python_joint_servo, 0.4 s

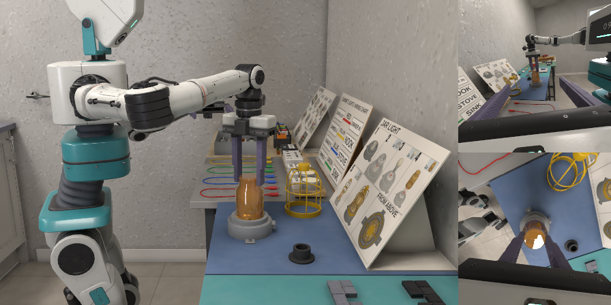R joints 94 71 -86 106 -86 97 -6, 421 -369 147, 0 0 -100, 67 -74 -1, 54. L joints 29 38 -11 92 -54 85 -65, 448 130 240, -7 -100 -7, -100 7 1, 128. Torso joints 381. Camera 103 -1356 475, 25 94 -24, 96 -26 -2
right.servo_j([1.639, 1.237, -1.495, 1.858, -1.504, 1.700, -0.108])
right.gripper.move(0.054)
left.servo_j([0.510, 0.658, -0.192, 1.614, -0.946, 1.483, -1.128])
left.gripper.move(0.128)
torso.move(0.381)

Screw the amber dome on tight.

right.servo_j([1.641, 1.234, -1.505, 1.852, -1.508, 1.684, 0.710])
right.gripper.move(0.052)
left.servo_j([0.511, 0.655, -0.194, 1.607, -0.948, 1.485, -1.133])
torso.move(0.383)
